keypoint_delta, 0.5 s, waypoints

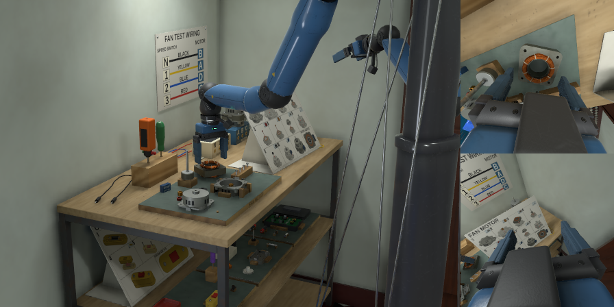R 424 309 2238, -43 42 80, 88 0 47, 94. L -66 627 2043, 0 100 -1, 83 0 55, 94. Base. Camera 713, 0 29 96, 100 0 0

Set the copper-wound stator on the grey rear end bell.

R500500500 L497499507500500500499501501 B500500500
